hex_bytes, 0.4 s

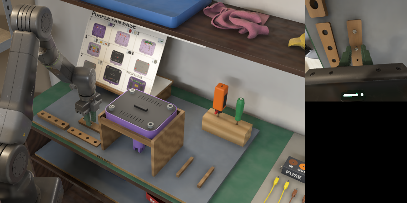R -270 1082 1281, 0 100 0, 57 0 82, 23. Camera 1908, 0 61 79, 100 1 0

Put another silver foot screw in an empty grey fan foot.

7FD8008077F47EA800EE3
